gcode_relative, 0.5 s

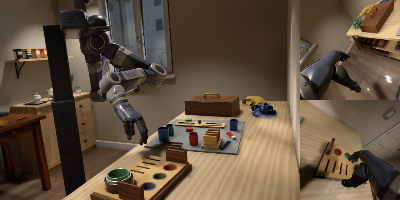R 131 -540 133, 0 -1 -100, 37 -93 1, 68, tips 15 5 125, 24 88 126, 6 89 125, -10 40 66, -21 39 60. L 306 334 264, 0 0 -100, -97 -25 0, 96, tips 15 12 123, 21 -106 124, 4 -106 125, -13 -107 122, -28 -104 102. Base. Camera -69 -1398 432, 29 94 -18, 95 -31 -9

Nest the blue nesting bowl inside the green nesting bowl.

T1 G91 G1 X73.2 Y94.4 Z4.8 A-0.4 B-0.1 C-2.1 S70.1
T2 G91 G1 X0.0 Y0.4 Z-0.1
